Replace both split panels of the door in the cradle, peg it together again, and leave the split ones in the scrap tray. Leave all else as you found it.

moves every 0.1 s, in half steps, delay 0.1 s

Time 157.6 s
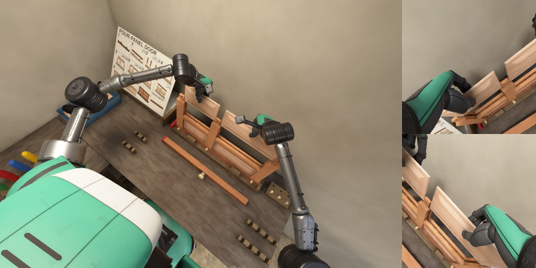C560 R568644335499600503535497594008t519538624i521563625m502558623r490540566l479539560e576621230 L519643373502600494432497427009t516465625i521440625m504442624r490460561l479460555e421623350

R497508499 L497508499
R500508500 L497508499
R500504500
R499500498
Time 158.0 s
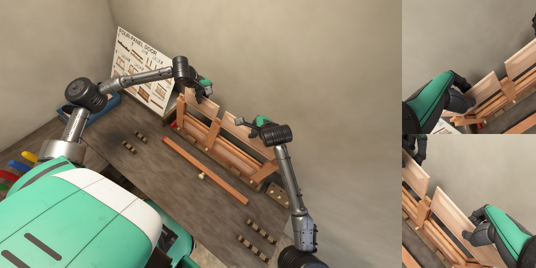C560 R567646336499600503535497594008t519538624i521563625m502558623r490540566l479539560e576621230 L519646373502600494432497427009t516465625i521440625m504442624r490460561l479460555e420624350

hold
hold
hold
hold
R500514500 L500516500
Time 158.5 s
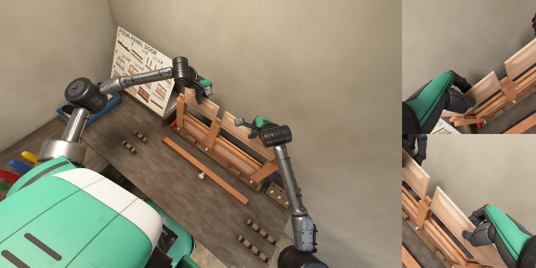C560 R567646336499600504535497594008t519538624i521563625m502558623r490540566l479539560e576622230 L519646373502600494432497427009t516465625i521440625m504442624r490460561l479460555e420624350

R499534498 L500536500
R499558498e504516491 L500560500e490520503
R500572500e505520488 L500572500e483524502
R500574500 L499576498498502501500e488528502
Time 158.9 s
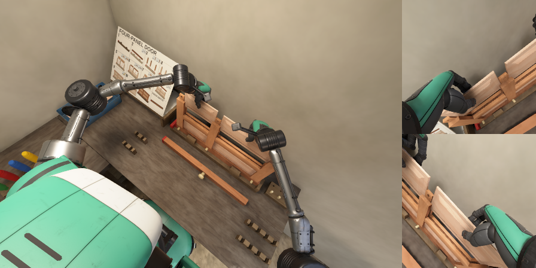C560 R567655336499600503535497594008t519538624i521563625m502558623r490540566l479539560e577624229 L519655373502600494432497427009t516465625i521440625m504442624r490460561l479460555e419627351

R499566498 L499566498e489526501
R499546498 L500546500
R499530498 L499528498
R499518498 L499520498
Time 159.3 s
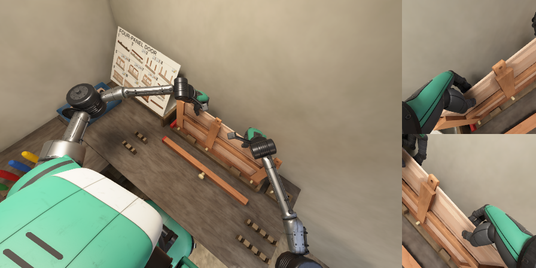C560 R568668336499600504535497594008t519538624i521563625m502558623r490540566l479539560e578629227 L519667373502600493432496427009t516465625i521440625m504442624r490460561l479460555e417632351

R499514498 L499516498
R497506499
R499502498499500498500
L500500500
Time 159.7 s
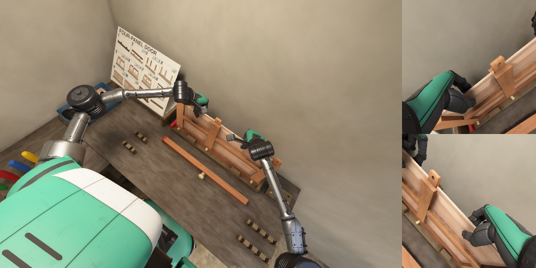C560 R567670335499600504535497594007t519539624i521563625m502558623r490540566l479539560e578630227 L519670373502600493432496427009t516465625i521440625m504442624r490460561l479460555e416633351

R500500500
R500502500t500519492i500491497m501492496 Lt501488497i500505499m500505498
Rt500507498i500497499m500497499 Lt500496499i500502499m500502499
R500500500t500499500i500501500m500501500 L500498500t500501500i500499500m500499500
R500498500t500499500i500501500m500501500 L500498500t500501500
R500496500t500498500i500502500m500502500 L500494500t500502500i500498500m500498500
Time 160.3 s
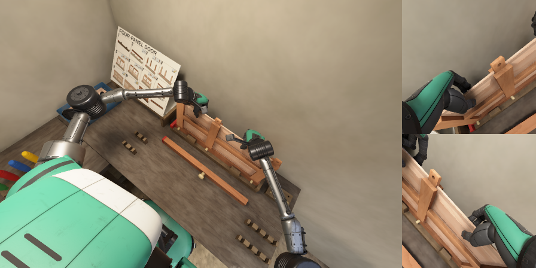C560 R567670335500600503535497594011t519537624i521565625m501560624r490540566l479539560e578630227 L519670373502600493432496427012t516467625i521439625m504441624r490460561l479460555e417633351

R499482498t500498500i500502500m500502500 L500478500t500502500i500497500m500497500
R500462496t499493500i500506500m500506500 L497460499t500507499i500494500m500494500r500500501l500500501
R497440490t498485500i501511500m502513501 L492438493500498500500t500511499i501489500m501488501r500500502l500500502
R491432478501500502500t497481500i502515500m502518502 L483428480502496499500t499515499i501485500m501483501l500501503
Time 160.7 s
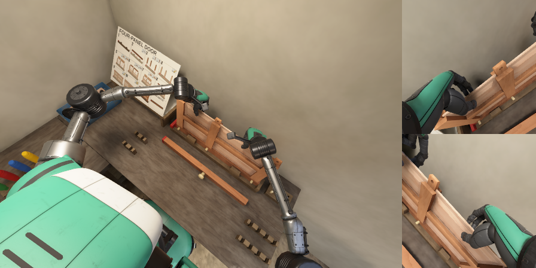C560 R567665335500600503535497594020t518532625i521569625m501564624r490540566l479539560e578629227 L518665373502600493432496427021t516471625i521434625m504436624r490460562l479460556e417632351

R476458450503500501500i502511500m503514501e506486456 L465450451504492500500t499512500i502488500m501486501r500500502
R465500421504502500500t498492500i502504500m503506501e508498426 L449486425507490501500m501493500r500500502l500501502e453488498
R467540416504504498500i501499500 L446528420506492499500m501498500r500500502e448504496
R476568425500504496500i501497500 L455560429506494499500r500500502l500500501e452518496
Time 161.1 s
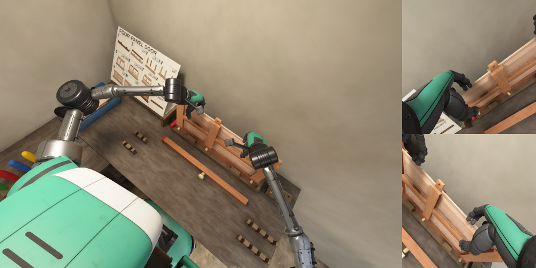C560 R562660323500600506536494593050t516515625i523582625m505580625r490540566l479539560e579626219 L511657362503600497436500423049t515485625i523421625m506421625r490460564l479461559e411628351

R489590445497506495500i500498500m501500500 L470592448506496499500e469532496
R498598462497506495500 L482604466e476536497
R501604472496508497500 L487612480502500499500e482540496
R503604476495510498500 L486610487
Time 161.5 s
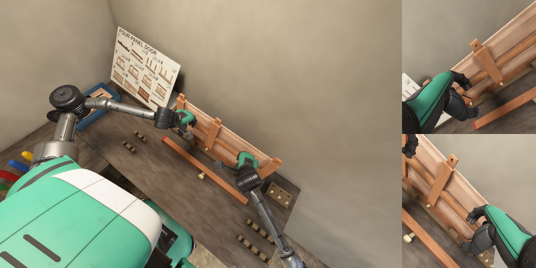C560 R560678312504600505539494592050t515515625i523579625m506579626r490540566l479539560e579632207 L505676352504600501438503422050t515486625i524421625m506421625r490460566l478461559e404634350

R503604476496512500500 L485608490501498502500
R505604475496514502500 L484610495
R504604478497516504500 L484610499499498503500
R506604481497518504500 L483608502498496505500e502534495
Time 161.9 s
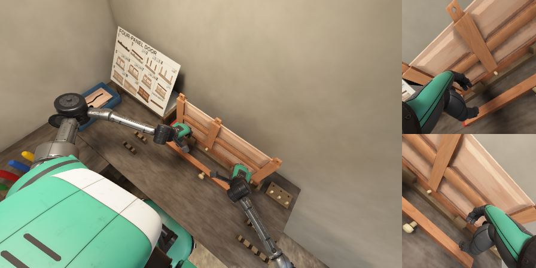C560 R561700307504600502548497588050t515515625i523579625m506579626r490540566l479539560e579638205 L501699350503600501439503421050t515486625i524421625m506421625r490460566l478461559e401643349

R505600484497518504500e498528513 L485604506498496505500e504530495
R502590487498516505500 L488594507e506530494
R502566492499510503500 L492572502498498501500
R500544496 L497548499
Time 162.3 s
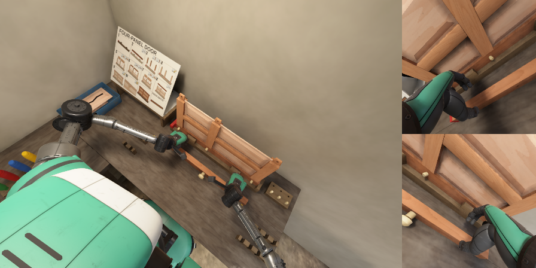C560 R562720304500600500558500581050t515515625i523579625m506579626r490540566l479539560e578645207 L498720351500600500440500420050t515486625i524421625m506421625r490460566l478461559e402650347

R499520498500502500500 L500522500
hold
L498500501
hold
hold
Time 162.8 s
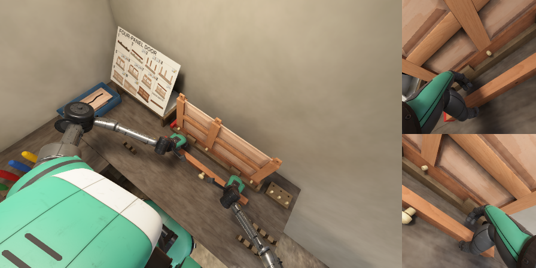C560 R562724304500600500559500581050t515515625i523579625m506579626r490540566l479539560e578647208 L498725351500600500441500419050t515486625i524421625m506421625r490460566l478461559e402652347

hold
hold
R503498501
hold
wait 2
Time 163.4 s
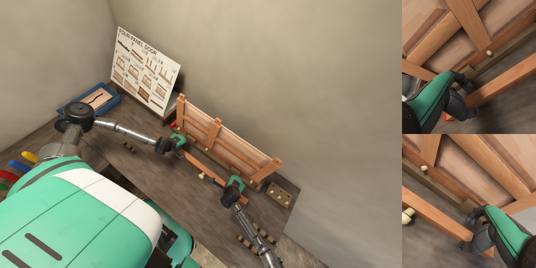C560 R562724304500600500559500581050t515515625i523579625m506579626r490540566l479539560e578647208 L498725351500600500441500419050t515486625i524421625m506421625r490460566l478461559e402652347

R497504499t500506500i500495500m500494500 L502502499t500494500i500506500m500505500
R497508499500502500500t500511500i500489500m500488500 L504506498t500488500i500511500m500511500
R498514501t500504499i500498500m500498499l500500499 L505512497500502500500t500496499i500501500m500501500
R498518501500502500500t500510498i500495499m500496498r500500498l500500498 L505518497t501490498i500504499m500504499r500500498l501500499
R498524501t500503500i500497500m500496500r501500500l501500500 L505522497t500497500i500504500m500503500r500500501l501500500
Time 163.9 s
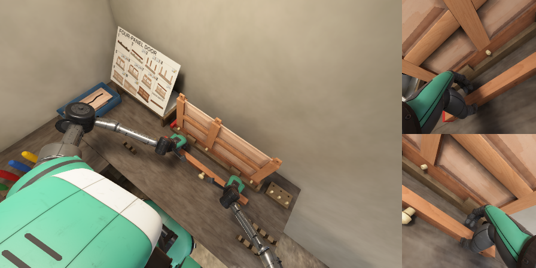C560 R562726304500600500560500580034t515522625i523572625m506571625r490540566l479539560e578648209 L499726351500600500440500420035t515477625i524428625m506428625r490460566l478461559e403653347

R500526500m500496500r500500501 L502522499i500505500r500500501
R500522500t500497501i500500501m500500501r500500501l500500501 L500520500t500504501i500503501m500504501r500500501l500500501
R500520500t500505498i500499499m500500499r500500499l500500499 L500518500t500496499i500501500m500501500r500500499
R500514500t501516496i499492498m500493498r500500497l500500497 L500514500t501486496i499506498m500506498r500500497l500500498
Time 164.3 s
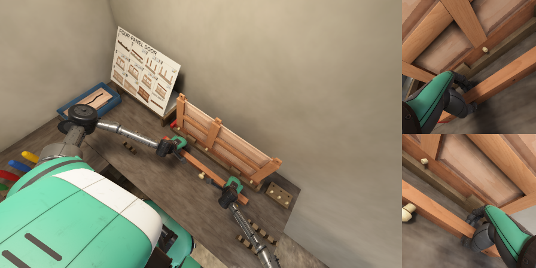C560 R562731304500600500560500580030t515524625i523569625m506569625r490540566l479539560e577650210 L499731351500600500440500420030t515475625i524431626m506431625r490460566l479461559e404655346

R500510500t502520494i499490497m499490497r500500497 L500510500t501481495i499508497m500507497
Ri499491498r500500497l501501497 Lt501486497m500506498r500500497l501500497
Rr500500497 Lt501486497i499507499m500507498r500500497l501499497
Rr500500497l501501498 Lr500500497
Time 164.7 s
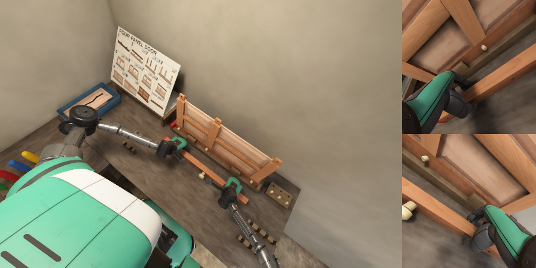C560 R562733304500600500560499580025t515528623i523568625m506568624r490540563l479539557e577651210 L499733351500600500440500420025t515472624i523432625m506432625r490460563l479461557e405656346

Rr500500497l500500498 L499504498r500500497l500500498
Rt502516496m500492498l500500498 Lt500495500m499506498l500500498
Rt501515496r500501497l500500498 Lt499494501
Ri499492499m500493498l500501498
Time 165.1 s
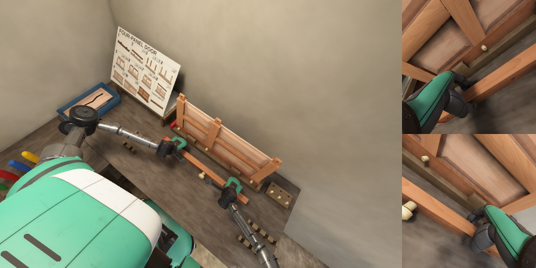C560 R562733304500600500560499580025t515528623i523568625m506568625r490540559l479540554e577651210 L500732351500600500440500420026t515473624i523432625m506432625r490460560l479460554e404656346

Rt501514497i500493499l500501498 Lt500491500i500505499
Rt502513497m500494498r500501499 Li500504499m500503499
Rt501512497i500494498l500501499
Rt501510498i499495499m500495499r499501499 Lt500491499
Rt501509498i499496499m500496499r499501499
R499504498497500499500t501508498
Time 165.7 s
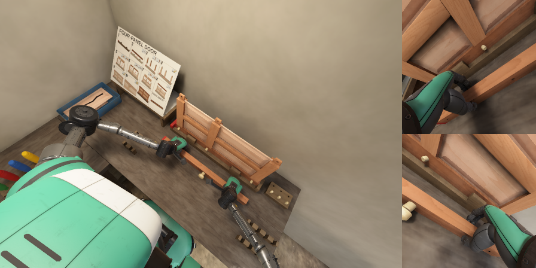C560 R562733304500600501560499580026t515527624i524568625m506568625r490542556l478542551e577651210 L499733351500600500440500420026t514474627i523434625m506433624r490460559l479460554e404656346

Rr500501499
Rt501507498i500496499
Rt501508498
Rt501509498
Rt500505501i499495499
Rt499506501
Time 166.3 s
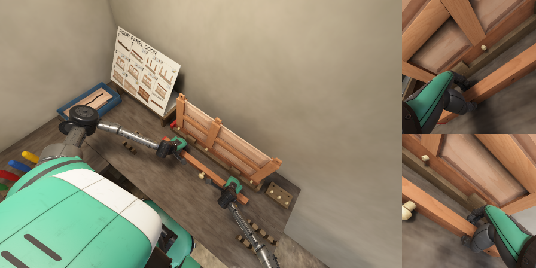C560 R562733304501600500560500580026t515527624i524568625m506568625r490543556l478542551e577651211 L499733351500600500440500420026t514475627i523434625m506433624r490460559l479460554e404656346

hold
Rt500507500i500497499
hold
Rt500507500
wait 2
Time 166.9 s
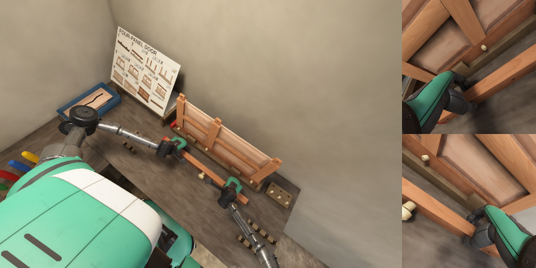C560 R562733304501600500560500580027t514526627i523567625m506567625r490543556l478542551e577651211 L499733351500600500440500420026t514475627i523434625m506433624r490460559l479460554e404656346

hold
hold
R499486498 L500486500
R499462498 L499462498
R501428502e507468487 L500430500e490466507
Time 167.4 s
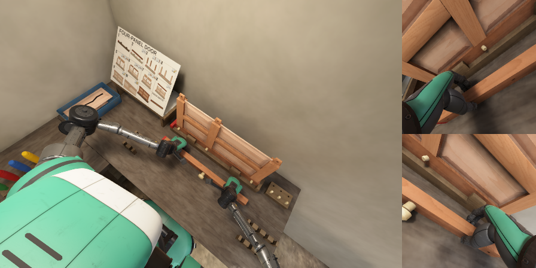C560 R561731304500600499560500580027t514526627i524567625m506567625r490543556l478542551e577651211 L499731351500600500440500420026t514475627i523434625m506433624r490460559l479460554e404656346

R498404501e508458485 L498404501e487456509
R497390499e507458483 L497388499e483456507
R497386499500500500500e505462484 L497386499e485456506
R498384501e504462486 L498386501e489454506
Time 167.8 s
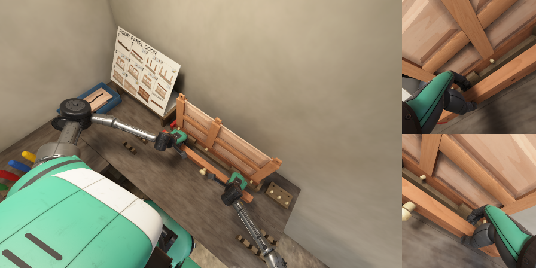C560 R561711304501600500560500580027t514526627i524567625m506567625r490543556l478542551e578644207 L499711351500600500440500420026t514475627i523434625m506433624r490460559l479460553e401649348

R498384501e502464490 L498386501e491456505
R498384501e502464495 L497386499e493458504
R498384501e502464499 L497384499500502500500e496458502
R496386500e502466504 L497386499e501458502
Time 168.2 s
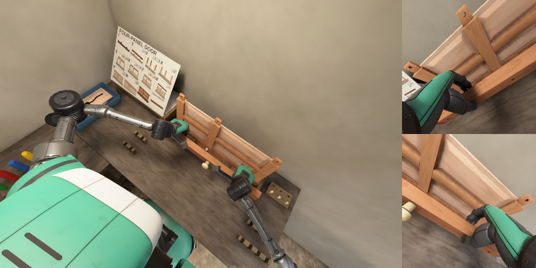C560 R561687304501600500560500580027t514526627i524567625m506567625r490543556l478542551e579636205 L499688351500600500440500420026t514475627i523434625m506433624r490460559l479460553e399639349

R496384500500502500500e501464506 L498386501e504458503
R498386501 L498386501e508462502
R499386503500500500500 L501386502e513462502
R508388514 L508390511e517458502
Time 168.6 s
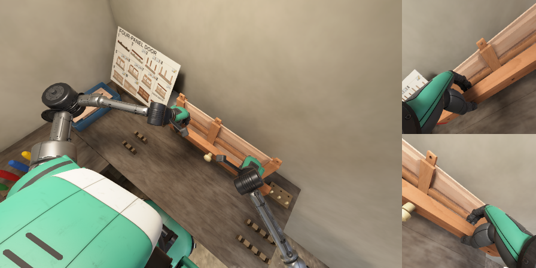C560 R561664304501600500561500579027t514526627i524567625m506567625r490543556l478542551e579629206 L498664351501600500439501420026t514475627i523434625m506433624r490460559l479460553e400631349

R518398529 L519400526
R537426553 L537426553499500498500
R555458573 L553456574
R563488584 L562486583
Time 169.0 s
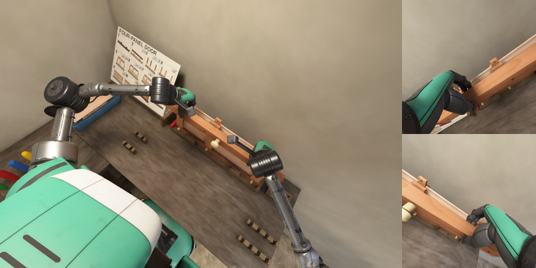C560 R566645312501600499561500579027t514526627i524567624m506567625r490543556l478542551e579622214 L504646359501600500440500420026t514475627i523434625m506433624r490460559l479460553e406623350

R560506579 L558504580
R544512558 L544514561e537500501
R529512537 L527512538
R513506516 L511506517
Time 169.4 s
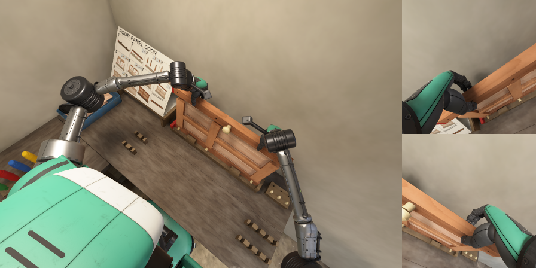C560 R577646327500600498561501579027t514526627i524567624m506567625r490543556l478542551e577622226 L515647374501600499439499420026t514475627i523434625m506433624r490460559l479460553e417623350

L502502504
hold
hold
hold
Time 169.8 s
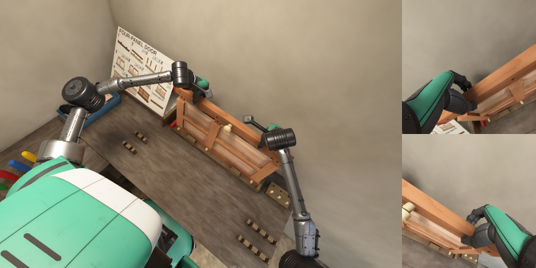C560 R578647328501600499561500579027t514526627i524567624m506567625r490543556l478542551e577622228 L516647375501600500439500420026t514475627i523434625m506433624r490460559l479460553e418623350

hold
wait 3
R504504495 L503500496499500503500
R509508495497500504500 L508504494497500504500
R509512495 L506508494
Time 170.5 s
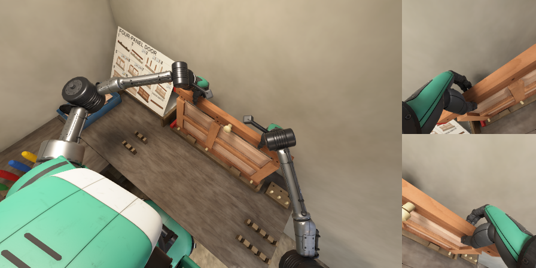C560 R578647328501600499561500579027t514526627i524567624m506567625r490543556l478542551e577623227 L516648375501600499440500420026t514475627i523434625m506433624r490460559l479460553e419623350

R504512498 L502512499
R499512498 L498512501
R497508499 L497510499
R499504498 L499506498
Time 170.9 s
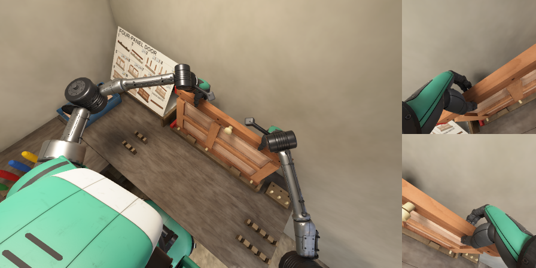C560 R579650328499600498561502579027t514526627i524567624m506567625r490543556l478542551e577624227 L517650375500600499440499420026t514475627i523434625m506433624r490460559l479460553e420624350

hold
hold
hold
hold
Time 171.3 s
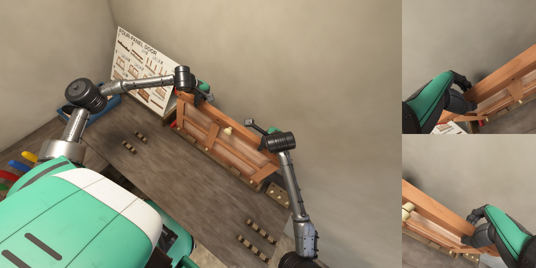C560 R579651328499600498561502579027t514526627i524567624m506567625r490543556l478542551e577624227 L517651375500600499440499420026t514475627i523434625m506433624r490460559l479460553e420625350

hold
hold
L498496496
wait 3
R499504498e500496500 L499506498
R499512498e501498493 L499514498
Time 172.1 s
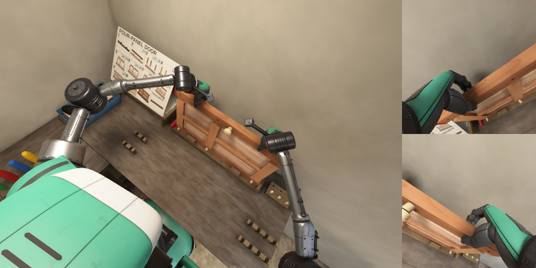C560 R579651328499600498561502579027t514526627i524567624m506567625r490543556l478542551e577624227 L517651374500600499440499420026t514475627i523434625m506433624r490460559l479460553e420625350

R499518498 L499520498
R499516498 L500516500500500500500
R499520498 L497520499
R500516500 L500514500
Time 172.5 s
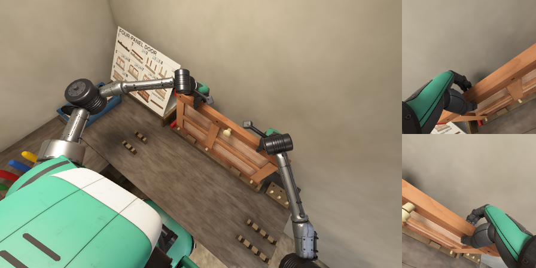C560 R579655328499600498561502579027t514526627i524567624m506567625r490543556l478542551e578625226 L517655374499600498440498420026t514475627i523434625m506433624r490460559l479460553e419626350

L500508500
R499500498 L499502498
hold
hold
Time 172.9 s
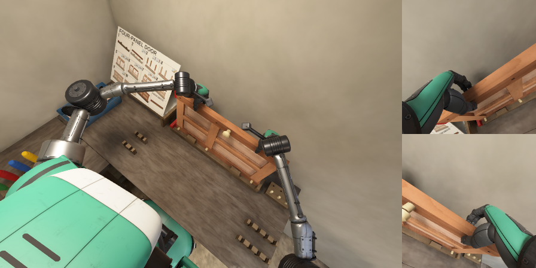C560 R579657328499600498561502579027t514526627i524567624m506567625r490543556l478542551e578626226 L517657374500600498440499420026t514475627i523434625m506433624r490460559l479460553e419627351

hold
Rt500505499i500498499m500498499
Rt500502500i500499500m500499500
R500498500t500499500i500501500m500501500
R500494500t500499500i500501500m500501500
R500480500t500498500i500502500m500502500
R504462498t500498499i500503500m500503500
R516450492498496501500t500495499i500506500m500506500r500499501l500499501
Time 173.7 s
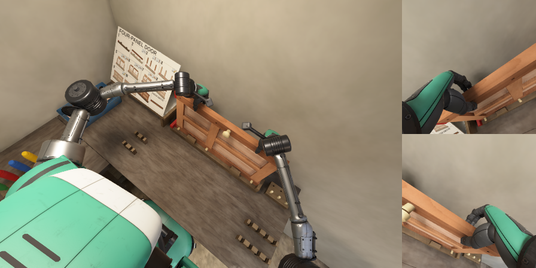C560 R579655328499600498561502579030t514524627i524568624m507569625r490543556l478542551e578625226 L517657374499600498440498420026t514475627i523434625m506433624r490460559l479460553e419627351

R535448481499492503500t501491498i500511501m500509500r500499502l500500503
R563458464500488504500t501494499i500508501r500498506l501498505
R586474452501486506500t501499499i500503501m500502501r500499504l500499503
R599488447499484503500t500502499i500498500m500498500l501498505
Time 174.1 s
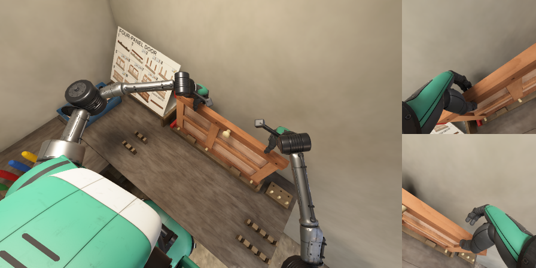C560 R587646324498600498557503582047t515516625i524578625m507577625r490541559l478541554e578623223 L517657374500600498440498420026t514475627i523434625m506433624r490460559l479460553e419627351

R600498449499482498500i500497500m500496500r500500502e505502466
R591508454499482494500i500496500
R581518457500482491500t500501500r500500502l500500502
R573540459500482491500r500500502
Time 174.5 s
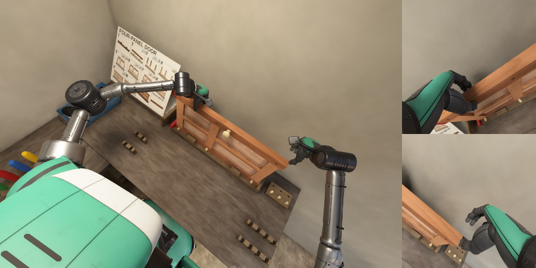C560 R607645314498600496546504589042t515518624i524576625m507574625r490541562l479539558e579624216 L517657374500600498440498420026t514475627i523434625m506433624r490460559l479460553e419627351

R570562456500484491500r500500502
R562580456501484493500r500500502
R551586459503484496500r500500502
R543592461502486499500
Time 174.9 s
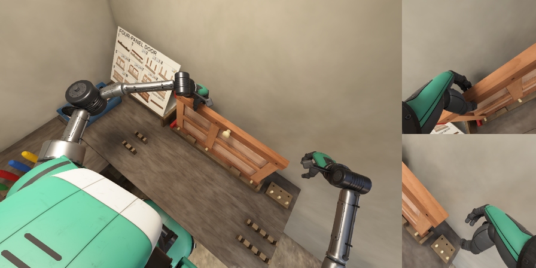C560 R622657305503600497534502594040t515519625i524574626m507574625r490541565l478539560e579630209 L517657374499600498440498420026t514475627i523434625m506433624r490460559l479460553e419627351

R539596463501488502500
R536600465501488502500e498522483
R530600466501488502500
R528600467501488502500
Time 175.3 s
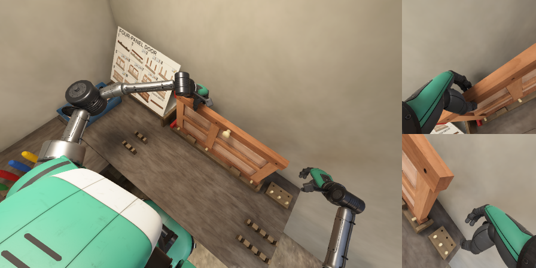C560 R630677297503600498524501597040t515519625i524574626m507574625r490541566l478539560e579636204 L517657374500600498440498420026t514475627i523434625m506433624r490460559l479460553e419627351

R526602468501488502500
R524604469502490504500
R524602469500490504500
R520600474499492503500
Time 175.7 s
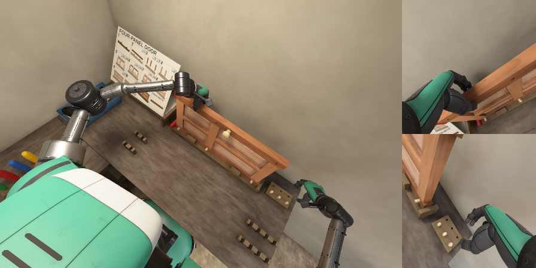C560 R636699291500600499516501599040t515519625i524574626m507574625r490541566l478539560e578642205 L517657374499600498440498420026t514475627i523434625m506433624r490460559l479460553e419627351

R514592479501492502500
R507572487
R502546495
R500522500
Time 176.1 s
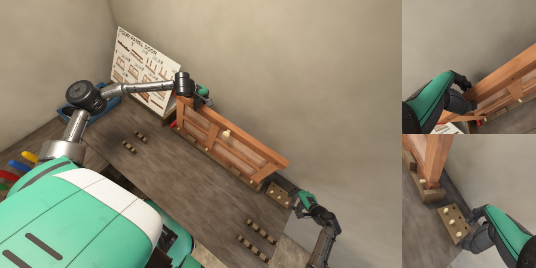C560 R639718286498600500511501599040t515519625i524574626m507574625r490541566l478539560e577650210 L517657374499600498440498420026t514475627i523434625m506433624r490460559l479460553e419627351

hold
hold
hold
hold
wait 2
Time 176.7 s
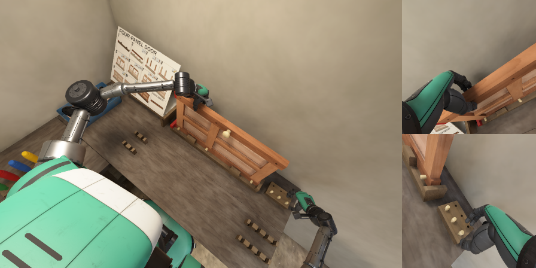C560 R639721286498600500511500599040t515519625i524574626m507574625r490541566l478539560e577652211 L517657374499600498440498420026t514475627i523434625m506433624r490460559l479460553e419627351

R500498500
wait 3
R498506501t500505500i500494500m500496501
R498514501
R499524498498500501500t500505500i500494500m500495500
R500528500t500505500i500494500m500494500e498506517
